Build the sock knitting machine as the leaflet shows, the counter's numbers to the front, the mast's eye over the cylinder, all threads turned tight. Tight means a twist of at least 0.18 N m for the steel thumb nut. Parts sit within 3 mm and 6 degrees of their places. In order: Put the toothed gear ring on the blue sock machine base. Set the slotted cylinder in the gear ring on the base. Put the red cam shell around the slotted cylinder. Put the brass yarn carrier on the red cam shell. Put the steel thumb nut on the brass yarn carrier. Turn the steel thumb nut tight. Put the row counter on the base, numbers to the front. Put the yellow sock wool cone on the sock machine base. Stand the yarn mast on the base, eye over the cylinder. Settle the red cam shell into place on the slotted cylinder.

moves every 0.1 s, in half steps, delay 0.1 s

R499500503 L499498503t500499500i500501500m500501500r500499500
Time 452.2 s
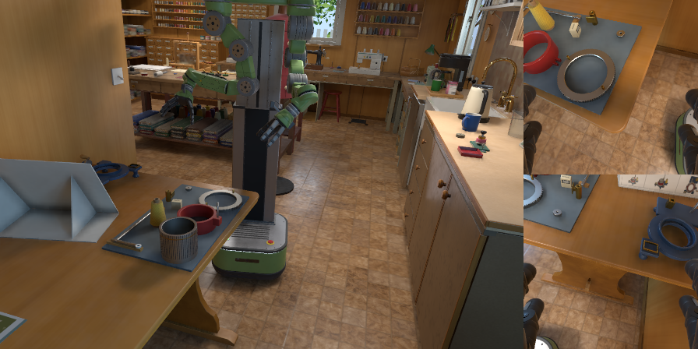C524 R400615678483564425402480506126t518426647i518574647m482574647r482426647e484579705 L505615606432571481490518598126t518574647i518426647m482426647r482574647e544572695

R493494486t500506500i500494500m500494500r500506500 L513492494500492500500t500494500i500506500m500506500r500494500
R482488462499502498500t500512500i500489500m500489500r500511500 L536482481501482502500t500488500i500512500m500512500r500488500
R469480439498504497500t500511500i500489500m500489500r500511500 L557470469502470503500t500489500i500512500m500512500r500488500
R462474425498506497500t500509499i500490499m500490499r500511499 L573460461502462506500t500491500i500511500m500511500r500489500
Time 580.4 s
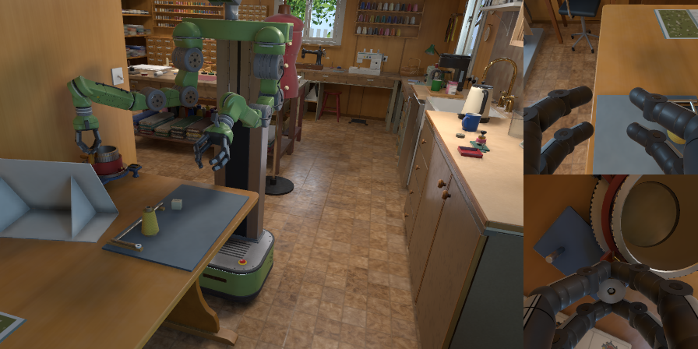C524 R326633598500600500591500541000t519495646i518505646m482506646r482495646e379588651 L458607512474557422405500532032t518523647i518476647m482476646r482524647e499597630

R503498501500610500500
R503496501500608500500
R503496501500608500500
R503498501500608500500
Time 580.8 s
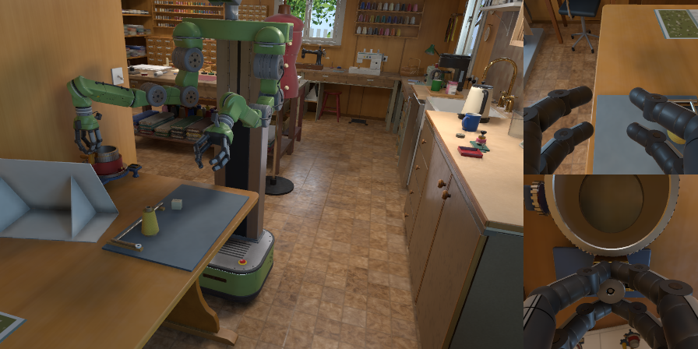C524 R326633598500600501594500466000t519495647i518505646m482505646r482495646e380583652 L458607512474557422405500532032t518523647i518476647m482476646r482524647e499597630

R503498501500610500500e500492500
R503496501500610500500e500498500
R503496501500608500500e500502500
R503496501500608500500
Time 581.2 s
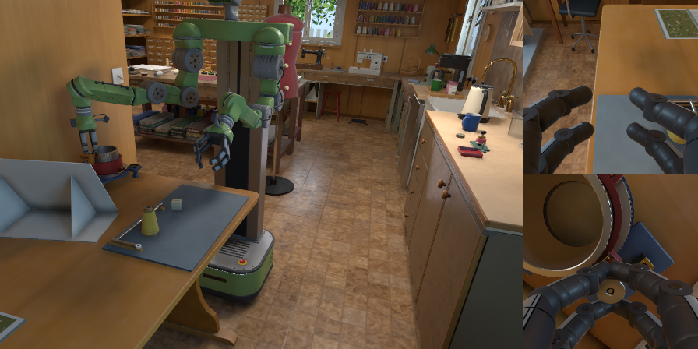C524 R326633598501600501544500410000t518495647i518505646m482505646r482495646e380581652 L458607512474557422405500532032t518523647i518476647m482476646r482524647e499597630

R503498501500608500500e499502498 Le499498498
R503498501500610500500e500502500
R503498501500610500500e500504500
R503496501500610500500e499504498 Le499498498
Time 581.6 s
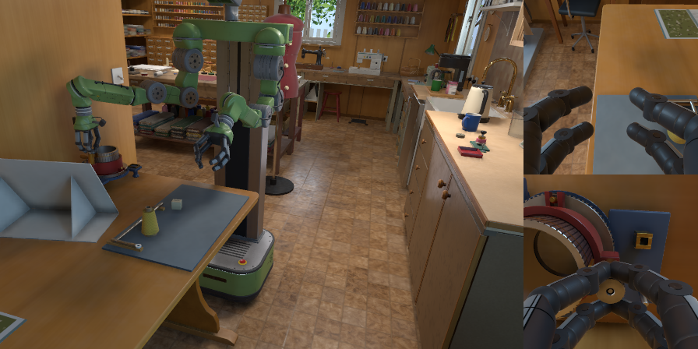C524 R327633598501600500469501405000t518495647i518505646m482505646r482495646e380581652 L458607513474557422405500532032t518523647i518476647m482476646r482524647e499597630

R503496501500608500500
R503496501500608500500
R503496501498610501500
R503496501498610501500
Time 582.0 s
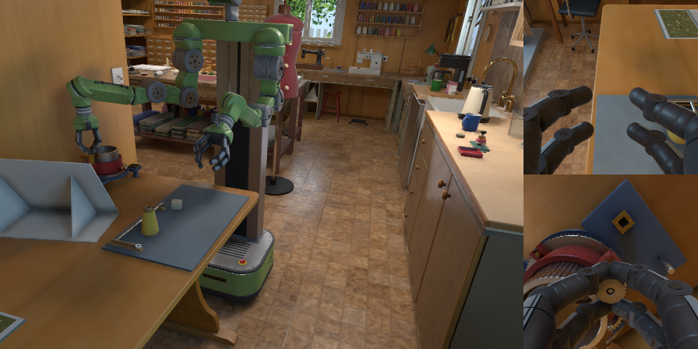C524 R326633598501600500411501454000t518495647i518505646m482505646r482495646e380579652 L458607512474557422405500532032t518523647i518476647m482476646r482524647e499597630

R503496501500608500500
R503496501500608500500
R503498501500610500500
R503496501500610500500
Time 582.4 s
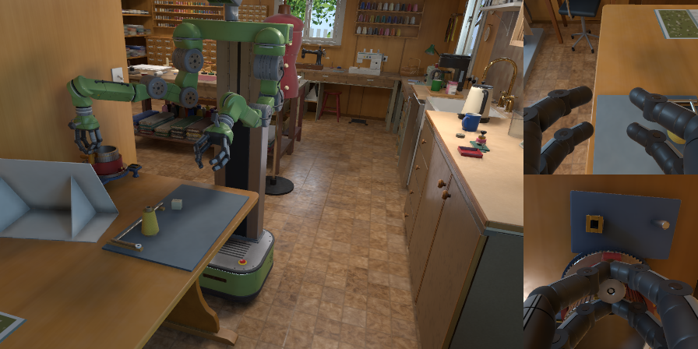C524 R327633598501600499404501529000t518495646i518505646m482506646r482495646e381575653 L458607512474557422405500532032t518523647i518476647m482476646r482524647e499597630

R503496501500602500500
R503496501501566502500
hold
R503496501500504500500
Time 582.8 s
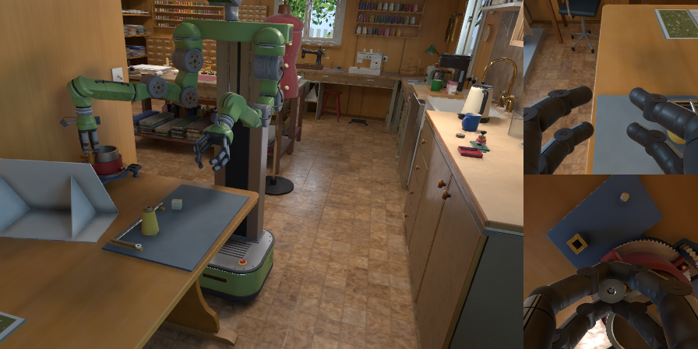C524 R327633598500600499442500582000t518495646i518505646m482506646r482495646e381574653 L458607512474557422405500532032t518523647i518476647m482476646r482524647e499597630

Rt500511494i500484492m500484492r500515492
hold
Rt500512494i500483491m500483491r500516492
Rt500507496i500489494m500489494r500510494
R501498502t500498499i500500498m500500498r500499499e498512497 Le499498498
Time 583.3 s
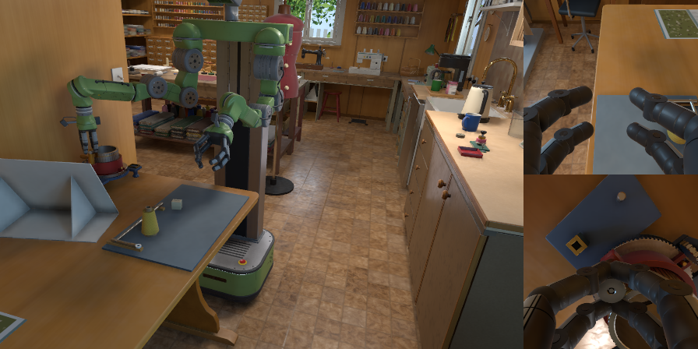C524 R327633598500600500444500583000t519495646i518506646m482506646r482495646e381575653 L458607512474557422405500532032t518523647i518476647m482476646r482524647e499597630

Rt500491500i500508500m500507500r500491500e497516495 Le499496498
R501498502501494502500i500508501m500508501r500491501
R501496502501458502500i500508501m500507501r500492501
R501500502500418500500m500505501
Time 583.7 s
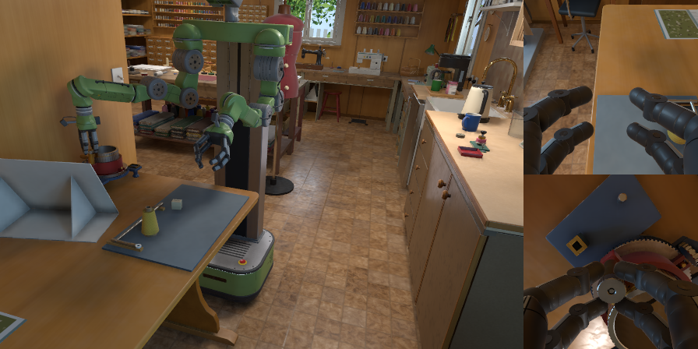C524 R326632597499600500440500580010t519487646i518512646m482512646r482488646e381577653 L458607512473557422405500532032t518523647i518476647m482476646r482524647e499596630

R501500502500396500500i500502500m500502500
R502500503500392500500
R504498502500390500500m500499500
R501498502500392500500
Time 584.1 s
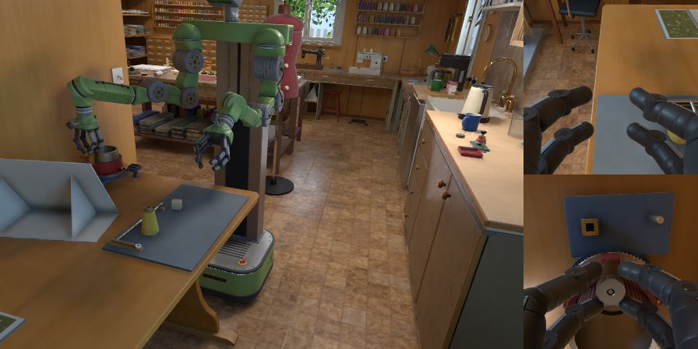C524 R326633598500600500402500521013t519486646i518515647m482515647r482485647e381580653 L458607512474557422405500532032t518523647i518476647m482476646r482524647e499596630

R503498501500392500500
R501498502500392500500
R501498502500390500500
R501498502500392500500
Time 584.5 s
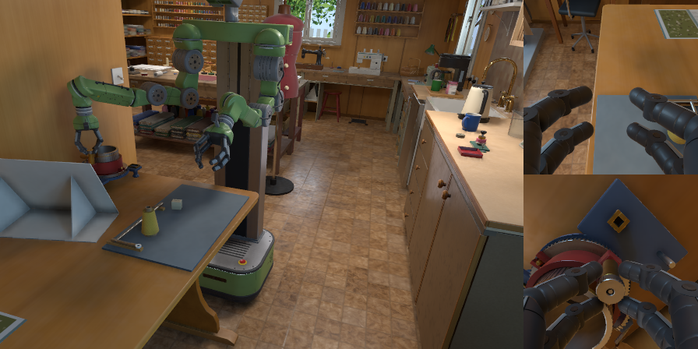C524 R326633597500600499415500447013t519486646i518515647m482514647r482485647e380583652 L458607512474557422405500532032t518523647i518476647m482476646r482524647e499596630

R502498503500392500500
R504498502500392500500
R503498501500392500500
R501500502500392500500
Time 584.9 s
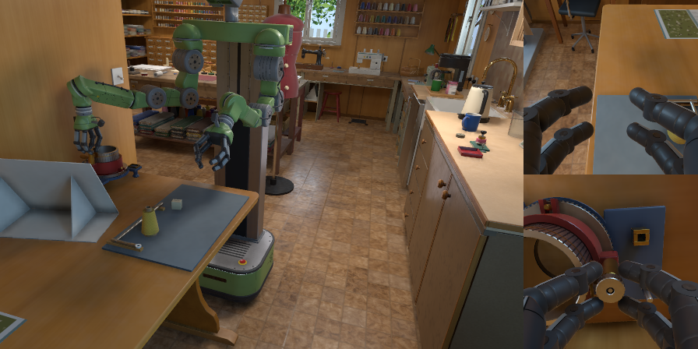C524 R327632598501600500477500403013t519486646i518515647m482514647r482485647e379586652 L458607512474557422405500532032t518523647i518476647m482476646r482524647e499596630

R501500502500390500500
R501498502501390502500
R503498501501392502500
R503498501500392500500e498504497
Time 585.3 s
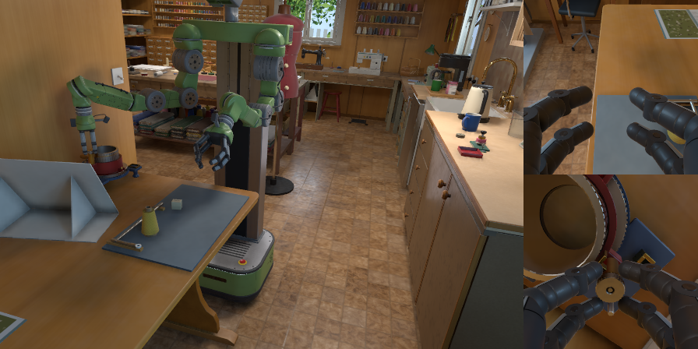C524 R326633598500600500552500414013t519486646i518515647m482514647r482485647e379590651 L458607512474557422405500532032t518523647i518476647m482476646r482524647e499596630

R503498501500392500500e499494498 Le498504497
R501498502500392500500
R502500503500392500500
R501496502500390500500e498506497
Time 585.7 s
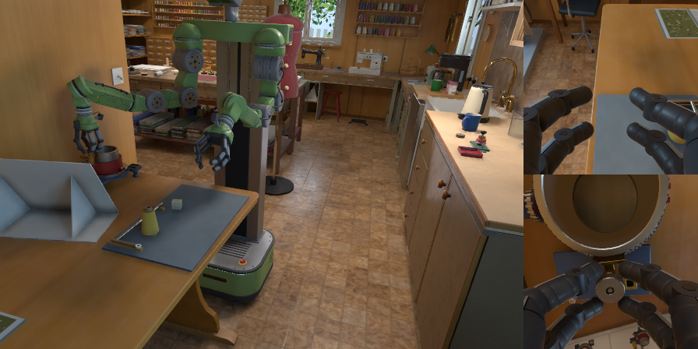C524 R326633598500600501597500474013t519486646i518515647m482514647r482485647e379590650 L458607513474557422405500532032t518523647i518476647m482476646r482524647e499597630

R503498501500390500500e499498498
R503498501500392500500e502496499
R504500502500392500500
R502498503498392501500e500502500 Le499502498
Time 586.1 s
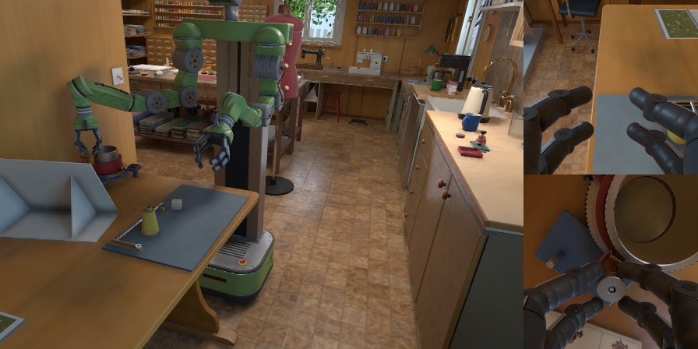C524 R326633597500600501587500549013t519486646i518515647m482514647r482485647e378591650 L458607512473557422405500532032t518523647i518476647m482476646r482524647e499596630

R501498502498390501500
R501498502500398500500
R503498501500434500500
R501498502500474500500
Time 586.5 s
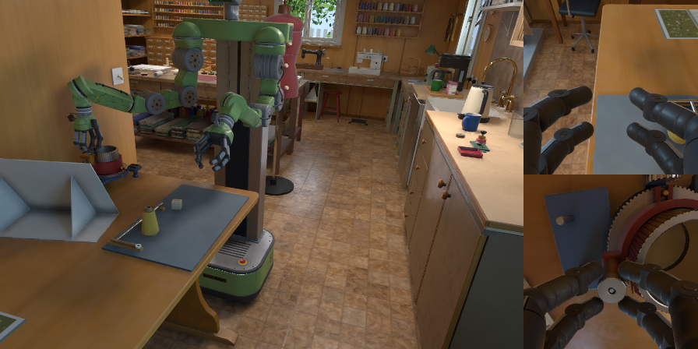C524 R326633598500600500532500595013t519486646i518515647m482514647r482485647e378592650 L458607512474557422405500532032t518523647i518476647m482476646r482524647e499596630

hold
hold
Rt500502500i500497500m500497500r500503500
Rt500505500i500495500m500494500r500505500
Ri500495500
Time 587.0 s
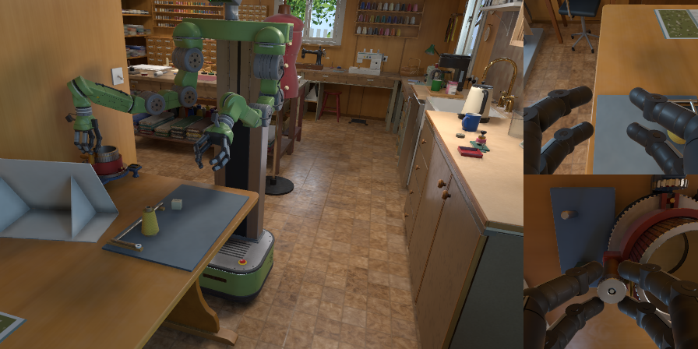C524 R326633598500600500527500596011t519487646i518514647m482513647r482486647e378593650 L458607512474557422405500532032t518523647i518476647m482476646r482524647e499596630

Rt500505500i500495500m500494500r500505500
Rt500505500i500495500m500494499r500505500
Rt500505500i500495500r500505500
Rt500501499i500498499r500502499
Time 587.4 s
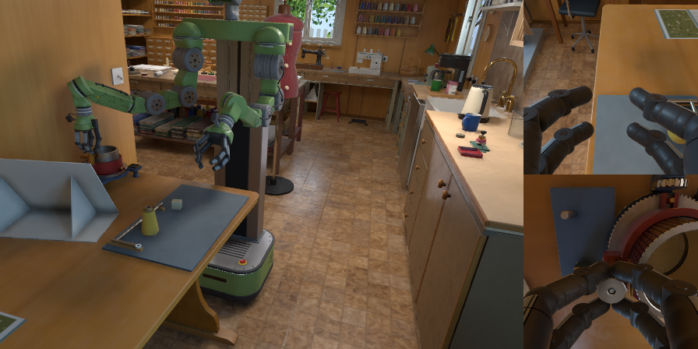C524 R326633598500600500528500596000t519493647i518508647m482508647r482492647e378593650 L458607512473557422405500532032t518523647i518476647m482476646r482524647e499596630

Rt500507497i500489495m500488495r500511495
Rt500512494i500481490m500480490r500518491
R502496503i500482492m500481491r500517492
R502496503498506501500i500483492r500514493
R501496502498542501500t499512494i500481491m500483491r500516492
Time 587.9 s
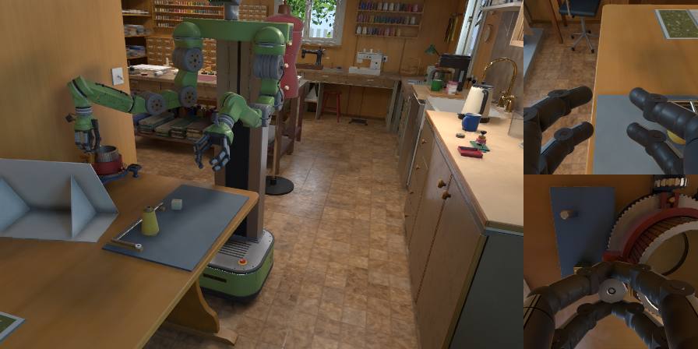C524 R327633598500600500528500596000t519495646i518506646m482503646r482496645e378593650 L458607512474557422405500532032t518523647i518476647m482476646r482524647e499596630

R501496502500582500500t499510495i500484492m500485492r500513493
R503496501500606500500t499509496i500485492m500483491r500514493
R503498501500610500500t500511494i500482490m500481489r500516491
R503498501500608500500t500513493i500481489m500478487r500518490
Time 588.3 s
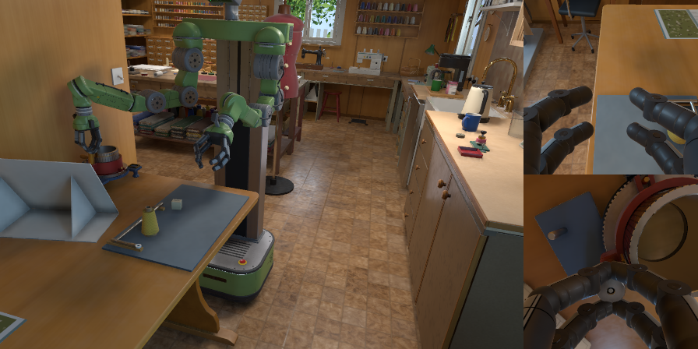C524 R326633598500600500569500573000t519496646i518503646m482504647r482497645e379590651 L458607512474557422405500532032t518523647i518476647m482476646r482524647e499596630

R501496502500608500500t500514492i500480488m500477486r500519489
R501496502500608500500
R501496502500610500500m500477487
R503496501500610500500
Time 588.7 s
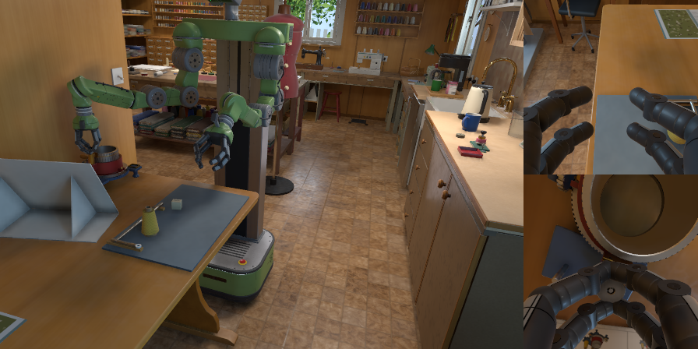C524 R326633598500600500600500504000t519497645i518503645m482504646r482498645e380586652 L458607512474557422405500532032t518523647i518476647m482476646r482524647e499596630

R503496501500608500500
R501496502500608500500i500480489e499488498
R501496502500608500500m500476486
R501496502500608500500e499494498
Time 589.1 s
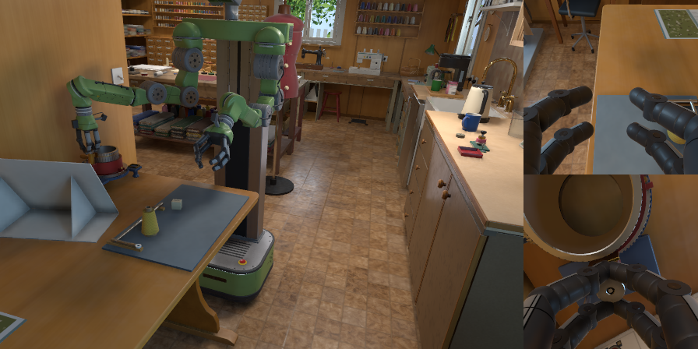C524 R326633598500600500574500433000t519496646i518503645m482505647r482498644e380582652 L458607512474557422405500532032t518523647i518476647m482476646r482524647e499596630

R503496501500610500500e500500500
R503496501500610500500e500502500
R503498501500610500500e500500500
R501498502500608500500e500500500
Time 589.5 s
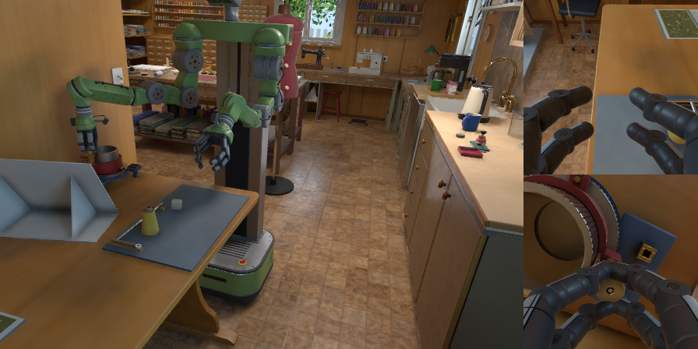C524 R326633598501600500506500400000t519496646i518503645m482504647r482498644e380581652 L458607512474557422405500532032t518523647i518476647m482476646r482524647e499597630

R503496501500608500500e500500500
R503496501500610500500e500502500
R503498501500610500500
R503498501500610500500e500500500 Le499498498
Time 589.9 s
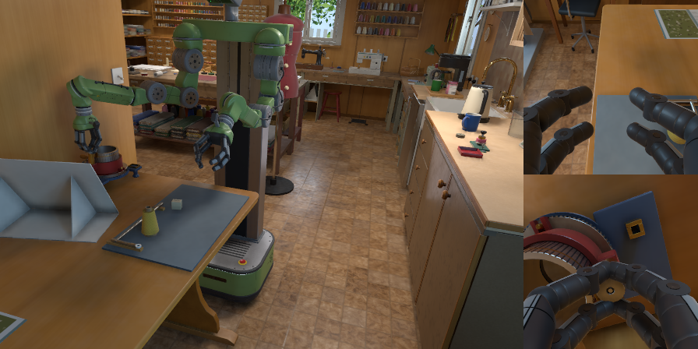C524 R326633598501600500435500424000t519496646i518503646m482505647r482498644e380581652 L458607512474557422405500532032t518523647i518476647m482476646r482524647e499597630

R503496501500608500500e500500500
R503496501500608500500e500504500
R503496501500608500500e499504498 Le499498498
R503498501500610500500
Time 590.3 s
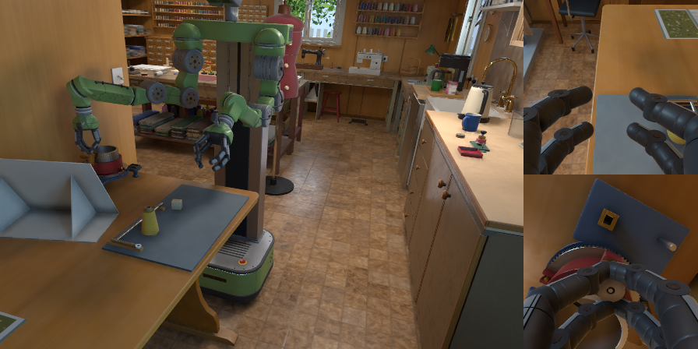C524 R326633598501600500400501491000t519496646i518503646m482505647r482498644e380581652 L458607512474557422405500532032t518523647i518476647m482476646r482524647e499597630

R503496501500610500500
R501496502501610502500
R501498502501602502500
R501496502498566501500
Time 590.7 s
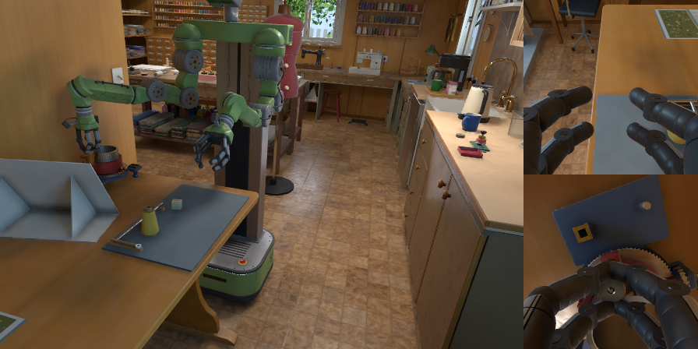C524 R326633598500600500423500563000t519496646i518503646m482505647r482498644e380578653 L458607512474557422405500532032t518523647i518476647m482476646r482524647e499596630

R501496502498526501500r500518490
hold
hold
Rt499515492i500480488
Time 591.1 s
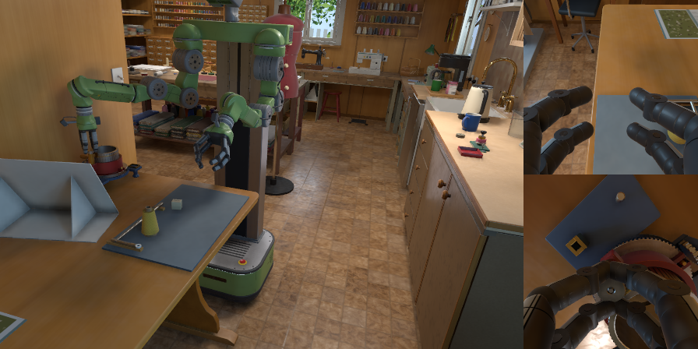C524 R326633598500600499444500583000t519495646i518504646m482506648r482498644e381577653 L458607512474557422405500532032t518523647i518476647m482476646r482524647e499596630

R501498502502500499500t499510495i500486492m500483490r500511494
Rt499499499i500500498m500498497r500497500e496510493 Le499498498
R500498500500492500500t500492500i500509500m500508499r500488502
R500498500500458500500t500492501i500510501m500509500r500488503
R502496499500420500500t500494501m500510501r500487503
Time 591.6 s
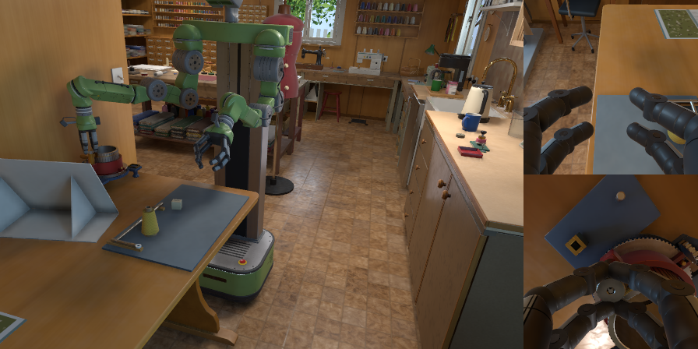C524 R326633598500600500443500582000t519492646i518506645m482506646r482497644e380578653 L458607512474557422405500532032t518523647i518476647m482476646r482524647e499596630

R503500501500398500500r500490502
R502500503500392500500m500502500r500496501
R502500503500394500500r500501500
R501498502500394500500m500499500r500502500
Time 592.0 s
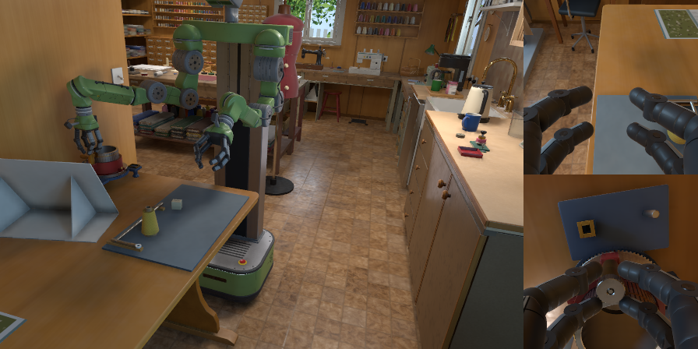C524 R326633598500600500405500531013t519486647i518514647m482515647r482483647e380581652 L458607512474557422405500532032t518523647i518476647m482476646r482524647e499596630

R503498501500394500500
R503498501500392500500
R502500503500392500500
R501498502500394500500
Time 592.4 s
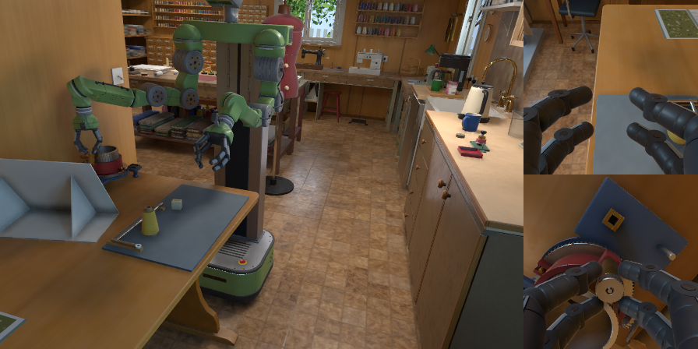C524 R326633598500600500410500457013t519486647i518514647m482515647r482485647e380584652 L458607512474557422405500532032t518523647i518476647m482476646r482524647e499596630

R501498502500394500500
R503498501500394500500
R502498503500394500500
R501498502500394500500
